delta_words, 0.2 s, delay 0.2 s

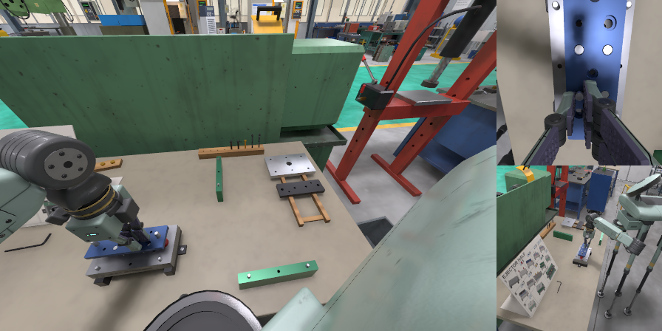R -259 386 164, 1 100 -1, -13 1 99, 8. Base. Camera 504, 0 67 74, 100 0 0

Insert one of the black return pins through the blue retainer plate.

R right 0 tipaway 0 open 15 B500500500
